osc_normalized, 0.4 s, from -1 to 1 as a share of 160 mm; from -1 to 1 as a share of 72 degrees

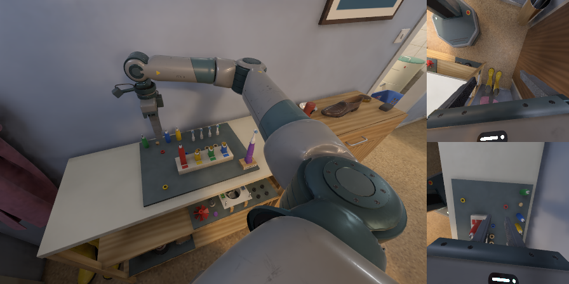R 629 -246 164, -1 0 -100, 88 -47 -1, 39. L 470 480 256, 0 0 -100, 0 100 0, 128. Base. Head -44 44. Camera 114 -56 599, 51 -50 -70, -70 -72 0

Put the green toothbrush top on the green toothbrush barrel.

[0.317, 0.088, -0.091, -0.007, 0.001, 0.586, 0.39, 0.000, 0.000, 0.000, 0.000, 0.000, 0.000, -1.00, 0.000, 0.000, 0.000, 0.000, 0.000]
